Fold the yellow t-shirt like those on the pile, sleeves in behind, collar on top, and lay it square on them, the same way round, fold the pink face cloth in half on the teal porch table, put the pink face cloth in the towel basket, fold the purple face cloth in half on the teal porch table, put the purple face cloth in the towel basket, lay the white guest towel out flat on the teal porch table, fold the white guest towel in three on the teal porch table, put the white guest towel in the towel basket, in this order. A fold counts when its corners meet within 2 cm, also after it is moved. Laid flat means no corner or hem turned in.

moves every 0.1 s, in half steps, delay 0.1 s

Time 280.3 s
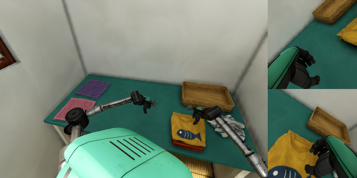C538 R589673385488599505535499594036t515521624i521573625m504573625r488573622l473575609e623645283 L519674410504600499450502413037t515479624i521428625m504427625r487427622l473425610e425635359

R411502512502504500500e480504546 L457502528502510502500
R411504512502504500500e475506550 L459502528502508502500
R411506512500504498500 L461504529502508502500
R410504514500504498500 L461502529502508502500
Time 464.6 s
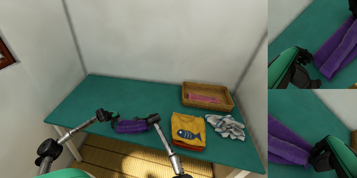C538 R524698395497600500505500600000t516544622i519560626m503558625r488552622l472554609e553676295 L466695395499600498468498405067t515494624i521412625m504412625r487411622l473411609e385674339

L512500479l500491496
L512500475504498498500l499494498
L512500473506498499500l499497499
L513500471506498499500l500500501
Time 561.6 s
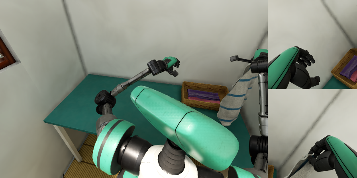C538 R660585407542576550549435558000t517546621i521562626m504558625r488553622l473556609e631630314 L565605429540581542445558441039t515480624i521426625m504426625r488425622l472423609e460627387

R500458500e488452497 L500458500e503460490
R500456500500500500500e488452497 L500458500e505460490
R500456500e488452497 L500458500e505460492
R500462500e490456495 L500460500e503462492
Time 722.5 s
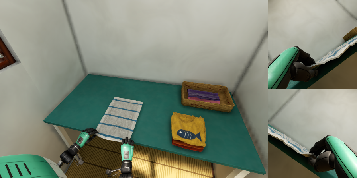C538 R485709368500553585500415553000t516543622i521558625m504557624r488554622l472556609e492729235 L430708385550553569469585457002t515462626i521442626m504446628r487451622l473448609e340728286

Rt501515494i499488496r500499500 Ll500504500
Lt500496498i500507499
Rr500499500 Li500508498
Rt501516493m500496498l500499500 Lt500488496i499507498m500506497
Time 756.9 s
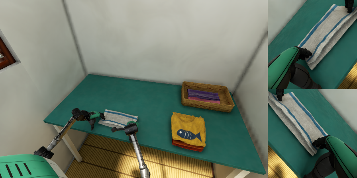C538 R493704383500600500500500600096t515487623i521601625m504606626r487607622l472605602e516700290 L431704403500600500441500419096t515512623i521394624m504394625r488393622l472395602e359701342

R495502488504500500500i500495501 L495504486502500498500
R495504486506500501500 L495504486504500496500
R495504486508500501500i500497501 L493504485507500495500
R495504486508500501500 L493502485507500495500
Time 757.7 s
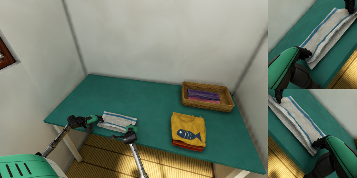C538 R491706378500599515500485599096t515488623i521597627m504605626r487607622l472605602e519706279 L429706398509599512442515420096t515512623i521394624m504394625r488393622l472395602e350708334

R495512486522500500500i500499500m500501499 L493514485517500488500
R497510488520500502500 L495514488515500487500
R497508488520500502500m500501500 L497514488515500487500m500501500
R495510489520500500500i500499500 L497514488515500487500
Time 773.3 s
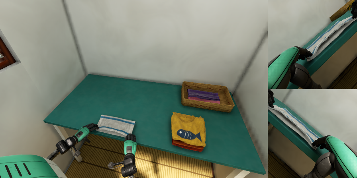C538 R489713367500583556500444583096t515488623i521602625m504607625r487607622l472605602e517718245 L424713387533583545451556433096t515512623i521398625m504394625r488393622l472395602e331719305

hold
hold
Rm500498500
Lm501501500
hold
hold
Lm500501500
hold
hold
Lm500501500
hold
Rm499499500
hold
Lm499501500
hold
Rm500498501 Li499511503
hold
Ri501490502
Li500510502
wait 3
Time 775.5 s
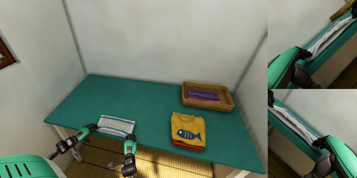C538 R489713367500583556500444583096t515488623i521602625m504606626r487607622l472605602e517718245 L424713387533583545451556433096t515512623i521398625m504394625r488393622l472395602e331719305

Lm501500500
hold
hold
Ri500490502
hold
hold
Rm499499500 Lm500501501
hold
hold
hold
hold
Rm500499500
hold
Lm499501500
hold
hold
hold
Lm500500499
hold
hold
hold
Lm500501501
hold
hold
hold
hold
hold
Ri500490502m499498501
hold
hold
hold
Lm501501500
hold
Rm500499500 Li500510502
hold
hold
hold
Lm500501501
hold
hold
Lm499501500
hold
hold
hold
hold
hold
hold
hold
hold
Lm500500499
hold
hold
Lm500500501
Lm500501501
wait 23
Li501511502m500501501
hold
hold
Lm500501500
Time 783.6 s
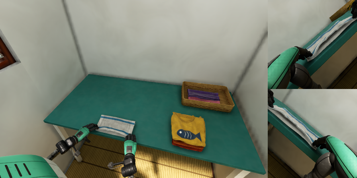C538 R489713367500583556500444583096t515488623i521602625m504606625r487607622l472605602e517718245 L424713387533583545451556433096t515512623i522398625m504394626r488393622l472395602e331719305

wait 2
Li500510503
hold
Li499510502
Lm499500500
hold
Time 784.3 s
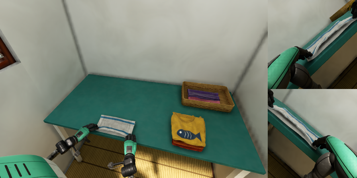C538 R489713367500583556500444583096t515488623i521602625m504606625r487607622l472605602e517718245 L424713387533583545451556433096t515512623i521398625m504394626r488393622l472395602e331719305

hold
hold
hold
hold
hold
hold
Lm500501499
hold
hold
hold
Lm501500501
Li500510502
Rm500498500
Lm500501501
hold
hold
Lm500501500
hold
hold
hold
hold
Lm499500500
Rm500499501
hold
hold
hold
hold
Lm500501500
hold
hold
Rm500499500
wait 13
Rm499499500
Li501510502
hold
hold
R502506500494500501500 L500506500
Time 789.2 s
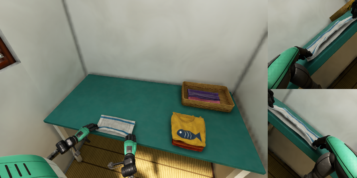C538 R489713367500583556500444583096t515488623i521601625m504606625r487607622l472605602e517718245 L424713387533583545451556433096t515512623i521398625m504394625r488393622l472395602e331719305

R502504500 L500502500
R502500500 L502498500496500504500i500510502
R502494500494500499500 L502494500
R502490502i500491502 L502490500496500502500
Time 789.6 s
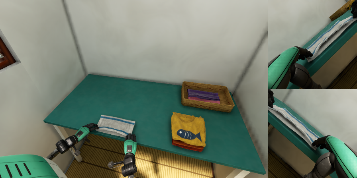C538 R490712367500584554500446584096t515488623i521599626m504606625r487607622l472605602e518717246 L424712387532584544450555433096t515512623i521401626m504394625r488393622l472395602e331719306

R500488504496500500500 L502488502496500502500i499507502m500499500
R499490508m501500500 L505486507
R499490512m501501500 L507490511
R501492514 L509492513
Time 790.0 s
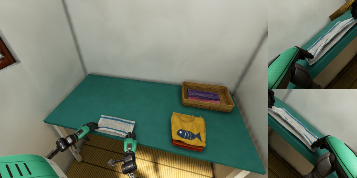C538 R490710368500585553500447585096t515488623i521592627m504606625r487607622l472605602e518717250 L425710388531585543450553432096t515512623i521408628m504394625r488393622l472395602e333718310

R501494514i499500500 L511494511i500499499
R499496512i500509499 L509494509i500496499
R499496512i500513497 L507496507i500489498
R499496508 L505496507i500488497
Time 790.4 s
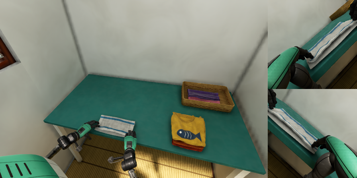C538 R490709371500585553500447585096t515488623i521600626m504606625r487607622l472605602e518717253 L427709391531585543450553432096t515512623i521403627m504394625r488393622l472395602e335718312

R500498504i500506498 L504498504
Li500496499
hold
R500500500
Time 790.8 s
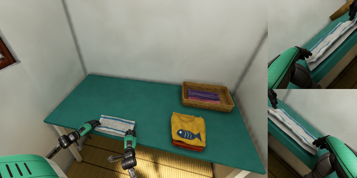C538 R490709372500585553500447585096t515488623i521606624m504606625r487607622l472605602e518717254 L427708391531585543450553432096t515512623i521394624m504394625r488393622l472395602e336718313

hold
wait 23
L500502498
R498502498 L500504498
R498504498 L500504496
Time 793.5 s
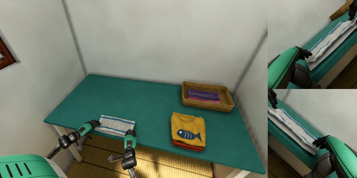C538 R489709372500585553500447585096t515487623i521606624m504606625r487607622l472605602e518717253 L427709391531585543450553432096t515512623i521395624m504394625r488393622l472395602e336718312

R498504498502500500500 L498504496502500498500
R498504498 L498504496
R498504496 L498506498
R498504498502500500500 L500504498
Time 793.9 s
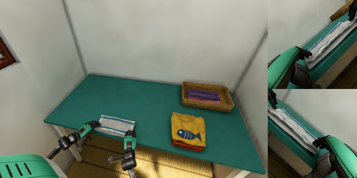C538 R489710371500584554500446584096t515487623i521606624m504606625r487607622l472605602e517717252 L427710390532584544450554432096t515512623i521395624m504394625r488393622l472395602e335719311

R498504498 L500504496
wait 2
L500500500
hold
R500500500
R500504500500500498500 L500502500
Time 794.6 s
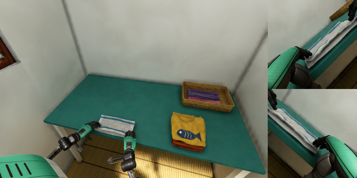C538 R489710371500584554500446584096t515487623i521606624m504606625r487607622l472605602e517718251 L427711390532584544450554432096t515512623i521395624m504394625r488393622l472395602e335719310

R500506498 L500506500
R500506498 L500506498502498500500
R500504498 L498504498
R500504500
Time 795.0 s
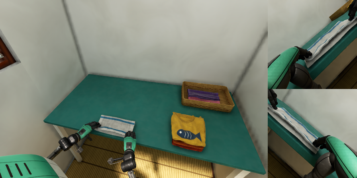C538 R489712371501584554500446584096t515487623i521606624m504607625r487607622l472605602e517718251 L427712390532584545451555432096t515512623i521394624m504393625r488393622l472395602e335720309

L500502500
R500502500 L500504500
R500504498
R498506496504500500500 L498504498502500498500
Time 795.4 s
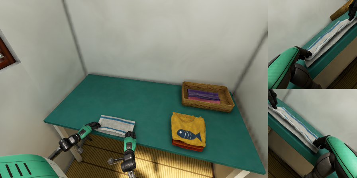C538 R489712371500584554500446584096t515487623i521606624m504607625r487607622l472605602e517718250 L427712390532584545451555432096t515512623i521394624m504393625r488393622l472395602e335720309

R497506494508500501500m499499500 L499506494505500494500m500501500
R497506494510500501500 L497506492507500493500
R497504494510500499500 L497504492509500493500
R497506492512500499500m500498500 L499504492511500493500i501500500
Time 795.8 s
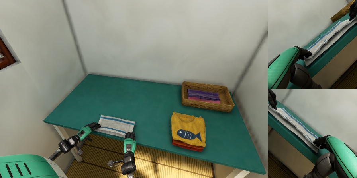C538 R489713370500581559500441581096t515487623i521607624m504608625r487607622l472605602e515719246 L427713389535580548453559435096t515512623i521394624m504393625r488393622l472395602e334721304

R497506492514500501500i501498501m500497501 L499506490511500493500
R497506492514500501500 L497508490511500493500
R495508489514500499500i501498500 L497506490513500491500
R495510489516500499500i500498500m501498500 L497508490513500491500i500499500
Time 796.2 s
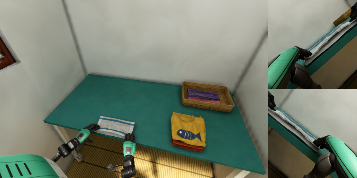C538 R488714368500574567500433574096t515487623i521606624m503606625r487607622l472605602e510722239 L426714387539574554457567440096t515512623i521395624m504393625r488393622l472395602e333723296

R495510491516500499500 L499510488513500491500m500502501
R497510492516500499500i500497501 L499512490513500489500
R497508492516500501500i500496501 L499510490513500491500m500501500
R497506492514500501500i499494502 L497508490511500491500
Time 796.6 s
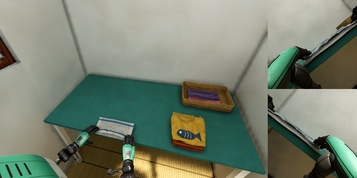C538 R487716366500564577500423564096t515487623i522604624m504606625r487607622l472605602e504724233 L426716385545564562463577448096t515512623i521393624m504393626r488393622l472395602e335726287

R497506494514500499500i499493502 L499506490511502491500
R497506494512500499500i499493502 L499506492511500493500i499501500
R497506494512500499500i500493502 L499506494511500493500m500502500
R499506494510500501500i500493502 L499508494509500495500
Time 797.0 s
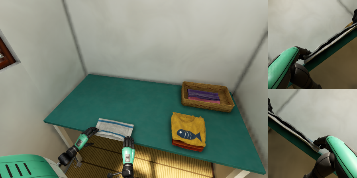C538 R486717365500556583499417556096t515488623i521601625m504605625r487607622l472605602e497726229 L426717383549556567467583455096t515512623i521394624m504393625r488393622l472395602e338727280

R498506496508502501500i500493501 L500506496507500495500
Ri500493501m500500501 L500504498
R500502500502500500500
Li501501501m501502501
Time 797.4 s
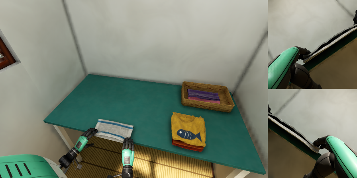C538 R486717364500553585500415553096t515488623i521599626m504606626r487607622l472605602e494727228 L426718383550553569469585457096t515512623i521394624m504393625r488393622l472395602e340728277

Rm499500500
R500502502498500500500i499494501 Li501502500
Ri499493501 Li500502500
Li500502500
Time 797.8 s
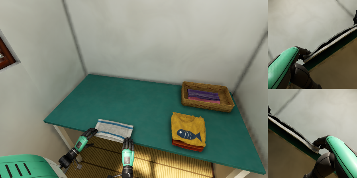C538 R485717364500552585500415552096t515488623i520598626m504606626r487607622l472605602e494727228 L426718383550553569469585457096t515512623i521394624m504393625r488393622l472395602e339728277

Rm500500499 Li500503501
Li500505502
Li499507502m500502500
Ri500494502 Li499508502
Li499508502
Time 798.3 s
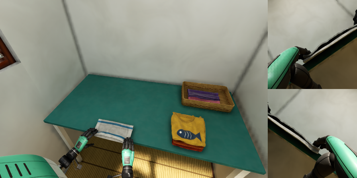C538 R485717364500552585500415552096t515488623i520597626m503606625r487607622l472605602e494727228 L426718383550553569469585457096t515512623i521396624m504394625r488393622l472395602e340728277

Li499509502m499501500
hold
R502504502i501495500 Li500510503
Ri501496500 Li500511503
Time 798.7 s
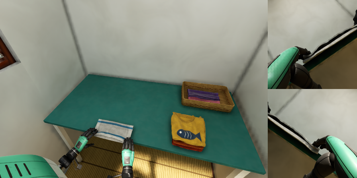C538 R486717364500552585500415552096t515488623i521597627m503606625r487607622l472605602e494727228 L426717383550553569469585457096t515512623i521398625m504395625r488393622l472395602e340728277

Ri500497500
Lm500499500
Ri500495501
Li500509502
Ri500494501
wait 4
R502500502t500502501i499492502m500498500r500498500l500498501 L500504502t500499500i500505501r500504500l500503502
R502500504t500504501i499490502m500496500r500496500l500497502 L502502502t500498501i500501501m500503500r500503500l500502501
R501498506i499490502 L502500502t500496501i500503500r500507500l500505503
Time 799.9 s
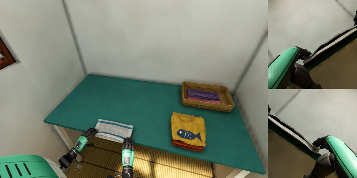C538 R486717364500552585500415552096t515488623i521597626m504605625r487606622l472603603e494727228 L426717383550552569470585457096t515511623i521399625m504394625r488395622l472397603e340728277

Rt500504501i500497501m500497500r500499499l500499500 L502498504t500496501i500501500r500501500l500501501
R502500504t500505501i500502499r500495500l500496502 L504498504t500496501m500501500r500504500l500502501
R502500504i500503499m500496501r500498500l500498501 L502498504t500492501i500504501m500502500r500505500l500502501
R499496506t500505501i500503499m500498501r500494500l500497501 L502496502t500497500i500504500m500503500r500501500l500501500
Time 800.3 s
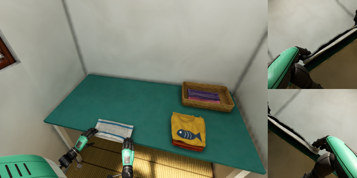C538 R486716365500552585500415552090t515494624i521596626m504602625r487601622l472598606e494727229 L426717383550553569469585457094t515507624i521398625m504396625r488399622l472402605e340728278

Rt500510502i500498501m500496501r500495500 L502496502t500497500i500506500m500505500r500504500l500501500
R500496504t500502500i500498500m500496500r500497500l500501500 L502496502m500505500
R502496504t500503500i500498500m500499500r500498500l499502499 L502496502t500497500i500505501m500506501r500504500l499500500
R502496504t500495499i500502499m500499500r500498500l499501500 L502496502m500506501r500503500
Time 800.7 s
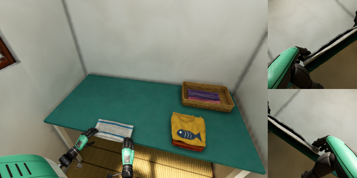C538 R486715366500553585500415553081t515501626i521596626m504598626r487596622l473595607e495727230 L427716384550553569469585457085t515502625i521403625m504401625r488403622l473406607e340728279

R500496502t500500499i500498499m500496500r500496500l500498501 L502496502t500496501i500505501m500501500r500505500l499501500
R500494502 L502496502t500499500i500502500m500501500r500501500l500499500
R500494502i500496500m500496500r500496500l500497501 L502496502t500497500i500504500m500504500r500504500l500501500
R500496502t500504500i500495500m500495500l500497501 L502496502t500499499i500504500
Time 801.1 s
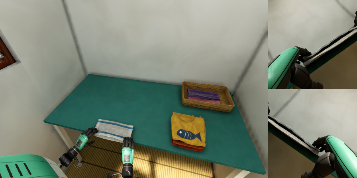C538 R486714366500553585500415553079t515500625i521594625m504594626r487592622l473593608e496727231 L427715384550553569469585457078t515499625i521406625m504405626r488407622l473409609e340728280

R500496502t500504500i500495500r500496500l500497501 L502496502t500498500i500505500m500505500r500505500l500501500
R500496504t500504500i500496500m500495500l500498501 L502496502t500497500i500505500m500505500r500504500l499499500
R500496504t500504500i500495500m500495500r500496500l500496501 L502496502t500496500i500505500m500505500r500505500l499500500
R500496502t500504500m500495500 L502496502i500505500m500505500
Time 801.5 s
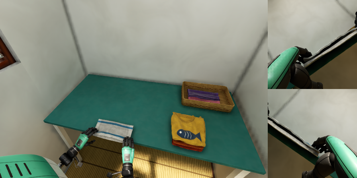C538 R486714367500553585500415553069t515505625i521589625m504589626r487588622l472590609e496727232 L427714385550553569469585457070t515495625i521411625m504410626r488412622l473412610e340728281

R500496502t500502500i500499500m500499500r500496500l500496500 Lt500497500i500505500m500505500r500504500l500503500
R500496502t500510500i500495500m500497500r500495500l500497500 L500496500t500496500i500505500m500505500r500503500
R500496502t500503500m500495500l500497500 L502496502i500505500m500505500r500504500l500503500
R500496502t500504500i500495500 L502496502t500496500i500505500m500505500
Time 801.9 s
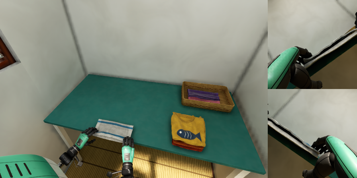C538 R486713367500553585500415553060t515511625i521585625m504586626r487583622l473585609e496727232 L428713385550553569469585457062t515492625i521415625m504414626r488415622l473415610e340728282

R500496502t500501500i500499500m500499500r500497500l500497500 L502496502t500496500i500505500m500505500r500505500l500503500
R500496502t500510499i500495500m500498499r500496500l500497500 L502496502t500496500i500505500m500505500
R500496502t500503500m500495500r500496500l500496500 L502496502t500496500i500505500m500506500r500505500l500503499
R500496504t500503500i500495500 L500496502t500496500i500505500m500505499r500503500l500503500
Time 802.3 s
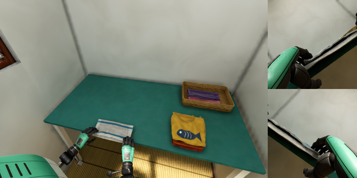C538 R486712368500553585500415553050t515517624i521581625m504583625r487579622l473581609e497727233 L428712386550553569469585457053t515487625i521419625m504419626r488420622l473418610e340728283

R500496504t500501500i500495500m500495500r500497500l500496500 L500496502i500502500m500502499r500505500l500504500
R500496502t500499500i500499500m500498500r500497500 L502496502t500490499i500506500m500504499r500505500l500505500
R500496502t500506499i500497499m500498499r500495500l500496500 L502496502t500497500i500505500m500505500
R500496502t500501500i500497500m500497500r500498500l500499500 L502496502t500497500i500505500
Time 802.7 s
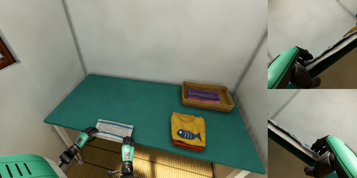C538 R486711368500553585500415553045t515517624i521577625m504578625r487576622l473577609e497727234 L428711386550553569469585457042t515480624i521423626m504422625r488425622l473424609e340728284

R500496502t500504500i500495500m500495500r500496500l500497500 L502496502t500498500i500506500m500505500r500503500l500503500
R500494502t500503500l500497500 L500496502t500499500i500501500m500501500r500504500l500503500
R500494502t500504500i500495500m500495500r500496500l500496500 L500496502t500493499i500504499m500502499r500505500l500504500
R500496502t500504500i500495500m500495500r500497500l500497500 L502496502t500499500i500504500m500503500r500502500l500502500
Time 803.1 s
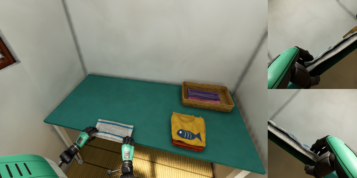C538 R486710369500553585500415553036t515522624i521572625m504574625r487571622l472573609e498727235 L429711387550553569469585457037t515478624i521426626m504426625r488429622l473427609e340728285

R500496502t500501500i500499500m500499500r500496500l500496500 L502496502t500497500i500505500m500505500r500502500
R500498502t500508498i500496499m500497499r500496500l500496500
Rt499500500i500499500m500499500r500499500l500499500 Lt500494499i499504499m500501499r500504500l500504500
Rt500507499i500495499m500497499r500497500l500497500 Lt501486497i499508498m500503499r500504500
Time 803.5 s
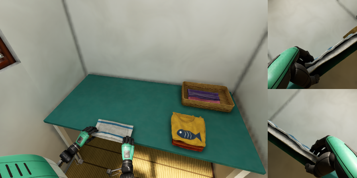C538 R486709369500553585500415553027t515527623i521569625m504570625r487567622l472569609e498727235 L429710387550553569469585457030t515475624i521430626m504429626r488431622l473429609e340728285

Rt500498501i500500501m500498500r500502500l500502500 Lt500498500i500503500m500502500r500502500l500502500
Rt500504499i500497499r500497500l500497500 Lt500495499i500505499m500503500r500503499l500503500
Rt500496501i500501500r500503500l500503500 Lt499507501i500499500m500501500r500497499l500497500
Rt500497501
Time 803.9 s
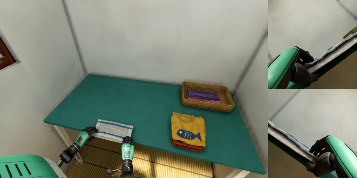C538 R486709369500553585500415553024t515529623i521567625m504569625r487566622l472568609e498727235 L429710387550553569469585457022t516469623i521433625m504431625r488434622l473433609e340728285

Lt499507501m501501500r500496500
Rm501499500 Lt500502500r500499500
R500502502
Lt500499500m500502500r500501500
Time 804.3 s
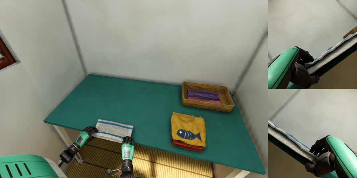C538 R486710369500553585500415553028t515525625i521568625m504569625r487569622l472571609e498727235 L429710387550553569469585457029t515475624i521431625m504431625r488430621l473429609e340728285

hold
R500500500i501500501
Li500501500
Rt500503500i500499500r500496500l500496500 L502500500r500504500l500503500
R500498500t500508498i499496498m500497499r500494500l500494500 L502498500t501494499i500503499m500503499r500506500l500505500
R500496500t500501500i499498500m499499500r500496500l500496500 L500496500t500499500i500502500m500503500r500501500l500502500
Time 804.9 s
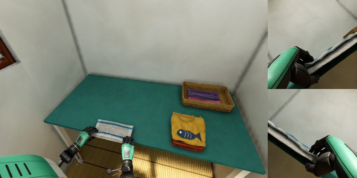C538 R486709369500553585500415553025t515528624i521568625m505568625r487566622l472568609e498727235 L429710387550553569469585457027t515473624i521432625m504432625r488434622l472432609e341728285

R500494500t500506498i500495499m500498499r500496500l500496500 L500496498t500498500i500501500m500501500r500503500l500503500
Rt501512496i500491498m500496499 L500496498t500493498i500504499m500503499r500503500
R498496500t502521493i500488496m500494498 L500496498t501484495i500509498m500505498r500504500l500503500
R498496500 L500494500t502480494i500512497m500507498
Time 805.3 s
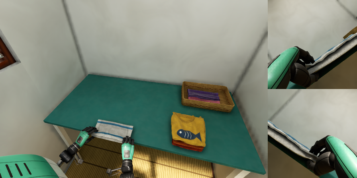C538 R485708370500553585500415553007t516541620i521562624m504564624r487562622l472564609e498727236 L429709386550553569469585457013t516464622i521437624m504435624r488437622l472435609e340728286

R498496498i499491498m500496499r500498500l500499500 L500494500t501488496i500507498r500502500l500502500
R500496498t501509497m500496499l500498500 L502494500t501488496i499507498m500504499r500502500l500502500
R500494500i499490497r500498500 L502494502t501488496i499508498m500504499r500502500l500502500
Rt501511496i500489497m500496499r500498500l500498500 Lm500504499r500502500l500502500
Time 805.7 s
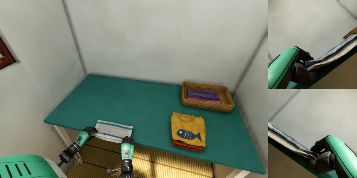C538 R485708369500553585500415553006t516542621i520562625m504563624r487560622l472562609e498727236 L429708386550553568469585457007t516461621i521439624m504438624r488439622l472437609e340728286

R498496500m500496499r500498500l500498500 L500494500t501488496i500508498m500504499r500502500l500502500
R498496500i500488497 L500492500t501487495i500509497m500505499r500502500l500502500
R500494500t501512496m500495499r500498500l500498500 Lt501487495i500510497r500502500l500502500
Ri499488496 L502496500t500491497i500508498m500504499r500502500
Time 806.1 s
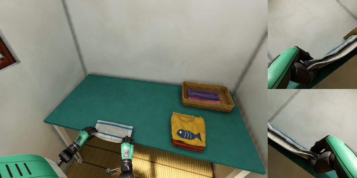C538 R485707369500553585500415553005t516541621i521561625m504562624r487558622l472560609e498727236 L429707386550553569469585457005t517459621i521439624m504439625r487441622l472440609e340728286

R500498498t501513495i499487496m501495498r500498500 Lt500497499i500505499m500502499l500501500
Rt501513495m501494498l501498500 Lt499499500i500504499r500502500l500501500
Lt499498500i500505499l500501500
Rt501514494r500499499
Ri499486495m500494498r500498499
Lt500496499m500502500l500501500
